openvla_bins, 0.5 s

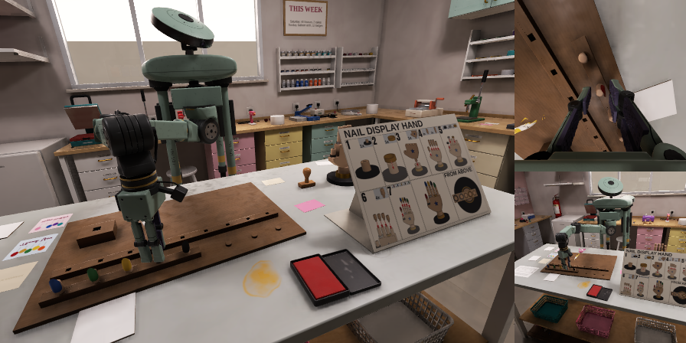R -218 163 517, 4 93 37, 1 37 -93, 30. Base. Camera 378, -6 -94 -34

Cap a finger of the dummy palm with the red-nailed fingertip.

128 130 129 128 128 128 1 128 128 128
